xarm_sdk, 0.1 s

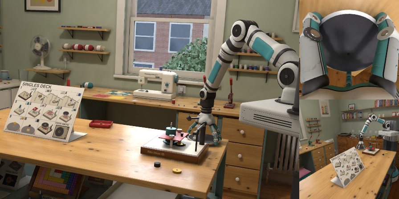R 594 -109 16, 0 0 -100, 18 -98 0, 158, tips 0 -96 143, 91 -30 143, 56 76 144, -56 77 143, -92 -30 143. Base. Camera -572 1287 538, 75 -64 -17, -64 -77 5
arm.set_servo_cartesian([594.4, -108.6, 16.0, 179.9, -0.1, 10.1])
arm.set_gripper_position(850)
arm.move_thumb(0.0, -96.4, 142.5)
arm.move_index(91.2, -29.7, 143.0)
arm.move_middle(55.9, 76.4, 143.7)
arm.move_ring(-56.4, 76.6, 143.3)
arm.move_little(-91.8, -29.8, 142.8)
base.move(0.0, 0.0, 0.0)

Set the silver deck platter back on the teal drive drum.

arm.set_servo_cartesian([594.5, -108.2, 22.9, 180.0, -0.1, 10.0])
arm.move_thumb(0.0, -75.1, 149.2)
arm.move_index(57.2, -18.7, 151.0)
arm.move_middle(33.4, 46.4, 152.4)
arm.move_ring(-34.1, 47.0, 151.7)
arm.move_little(-54.0, -17.1, 152.2)
